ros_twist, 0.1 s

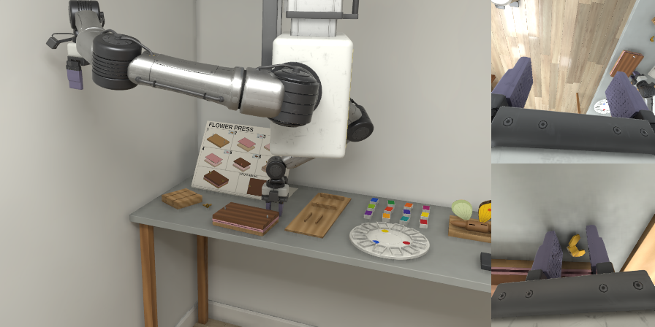R 110 -477 17, 0 1 -100, -100 9 0, 33. L 595 -18 560, 4 -6 -100, -27 -96 5, 94. Base. Camera -1 1304 774, 12 -95 -30, -99 -13 1

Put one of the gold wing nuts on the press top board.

right_twist: {linear: {x: -0.001, y: 0.001, z: -0.011}, angular: {x: 0.00, y: 0.00, z: 0.00}}
right_gripper: {position: 0.033}
left_twist: {linear: {x: 0.000, y: 0.000, z: 0.000}, angular: {x: 0.00, y: 0.00, z: 0.00}}
left_gripper: {position: 0.094}
cmd_vel: {linear: {x: 0.000, y: 0.000}, angular: {z: 0.00}}
